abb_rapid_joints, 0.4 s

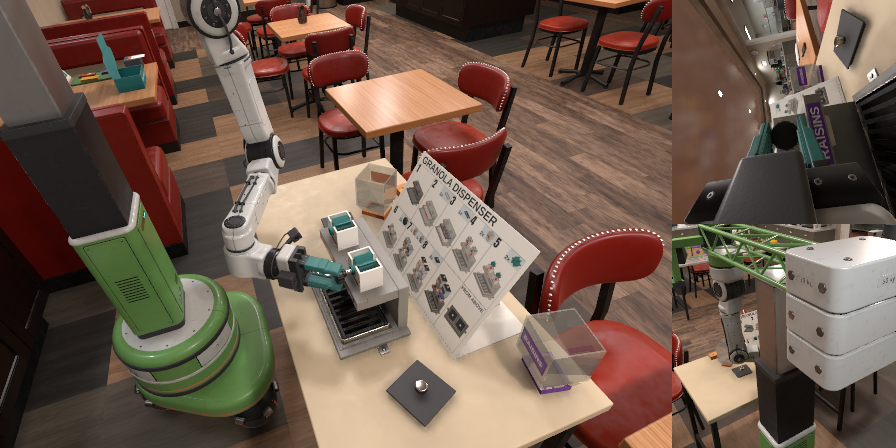R joints -10 9 120 99 80 -74 5, 432 -475 946, 79 -61 -1, -1 0 -100, 36. Torso joints 592. Base. Camera 310 -1026 1549, 18 75 -63, 95 -31 -9
MoveAbsJ [-9.8,9.3,120.3,99.3,80.3,-74.0,4.6], vmax, fine, tool0;
g_MoveTo 36.2;
Set_torso [592.4];
Set_base [0.0,0.0,0.0];

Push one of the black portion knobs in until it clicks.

MoveAbsJ [-10.1,10.3,119.9,99.6,79.4,-73.3,4.5], vmax, fine, tool0;
g_MoveTo 24.8;
Set_base [0.2,0.2,0.0];
